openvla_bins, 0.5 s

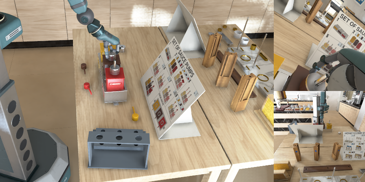R -125 -183 1385, -6 71 70, 100 9 -1, 13, tips -5 28 124, 34 67 125, 6 45 70. Base. Camera 1723, 7 -77 -64

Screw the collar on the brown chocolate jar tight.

128 128 128 128 128 128 16 136 124 127 121 131 128 128 128 128 128 128 128
